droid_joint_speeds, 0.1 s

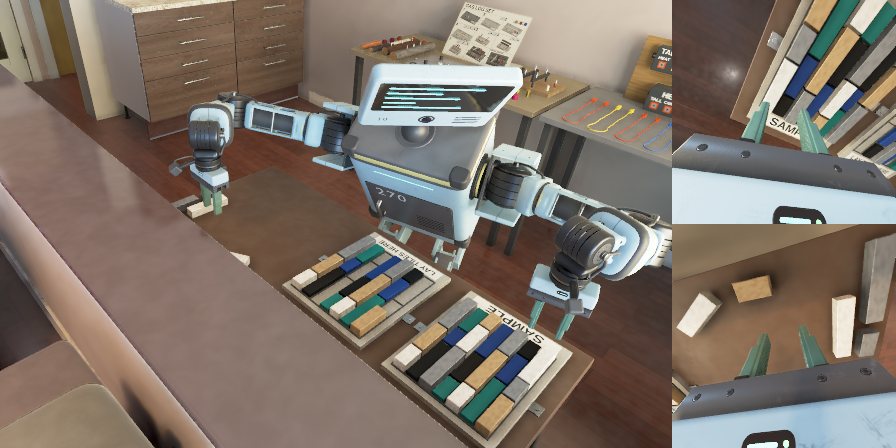R joints 143 79 -94 111 -82 101 -130, 444 -434 84, 0 0 -100, -29 -96 0, 40. L joints 139 72 -82 101 99 -109 32, 475 433 141, 0 -1 -100, 0 -100 1, 40. Torso joints 269. Base. Camera 1289 375 842, -73 -37 -58, -49 87 6

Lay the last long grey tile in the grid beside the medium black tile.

[-0.05, 0.40, 0.13, -0.30, -0.15, 0.15, -0.70, 0.63, 0.00, 0.00, 0.00, 0.01, 0.00, 0.00, 0.00, 0.63, 0.000, 0.000, 0.000, 0.00]
